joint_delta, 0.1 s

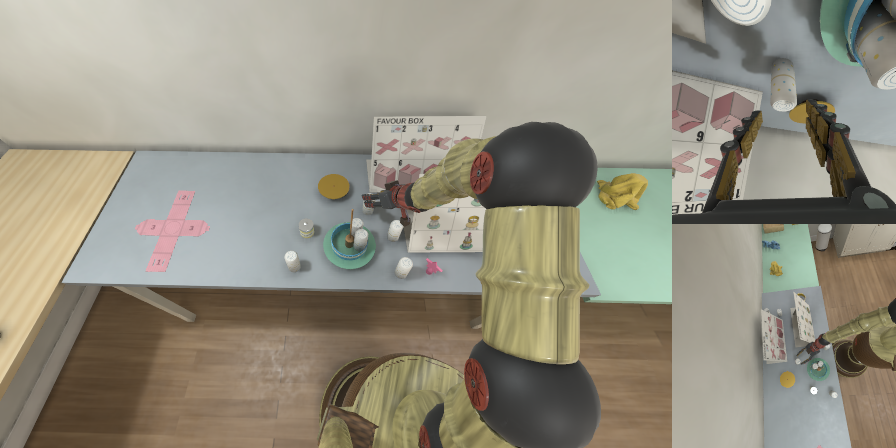R joints -17 21 29 101 -66 -20 42, 652 277 997, 45 46 -76, -71 70 0, 62. Torso joints 303. Base. Camera 43 217 1779, 49 17 -85, 33 -94 0

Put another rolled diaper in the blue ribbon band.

R493520517469529500475500 B500500500
